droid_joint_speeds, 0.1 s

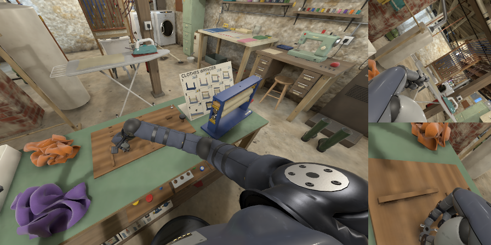R joints 48 5 -56 79 36 -66 9, 572 92 23, 1 1 -100, 69 72 1, 4, tips 15 33 124, 16 60 125, 7 44 72, -10 40 64, -21 39 58. L joints -22 14 42 138 81 -37 56, 414 341 290, 67 -72 17, -73 -68 -3, 96, tips 15 12 123, 21 -106 124, 4 -106 125, -13 -107 122, -28 -104 102. Torso joints 650. Base. Head -26 46. Camera 123 -35 583, 63 -30 -72, -43 -90 0

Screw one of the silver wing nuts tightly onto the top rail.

[0.02, -0.01, 0.01, 0.00, 0.01, -0.02, 0.00, 1.00, 0.000, 0.000, 0.000, 0.000, 0.000, 0.000, 0.000, 0.000, -0.012, -0.003, 0.000, -0.016, 0.002, 0.000, -0.011, 0.00, 0.00, 0.00, -0.01, 0.00, 0.00, 0.00, 0.00, 0.000, 0.000, 0.000, 0.000, 0.000, 0.000, 0.000, 0.000, 0.000, 0.000, 0.000, 0.000, 0.000, 0.000, 0.000, 0.000, 0.000, 0.000, 0.00, 0.00, 0.00]
